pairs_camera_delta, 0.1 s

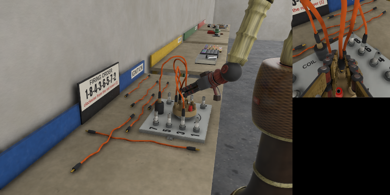R 201 -29 1198, -50 27 82, 80 -22 56, 13. Base. Camera 572, 1 -93 -37

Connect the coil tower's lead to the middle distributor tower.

position x=+0 y=+1 z=+0 rotation rx=+0.7 ry=-0.3 rz=+0.8 grip=-13 | base forward=+0 left=+0 turn_left=+0.0
